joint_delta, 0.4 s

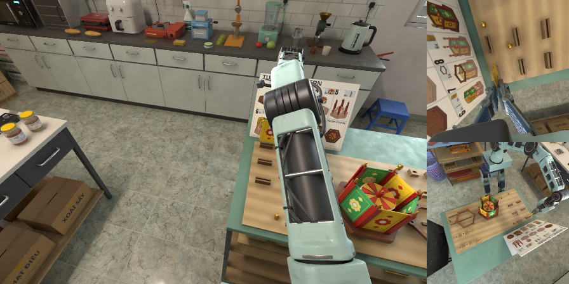R joints -18 66 -34 43 31 78 85, 707 77 154, 0 -1 -100, -100 -1 0, 3. Torso joints 401. Base. Camera -1 155 720, 68 17 -71, 25 -97 0

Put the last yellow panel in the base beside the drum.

R505366505675456465294497 B500500500
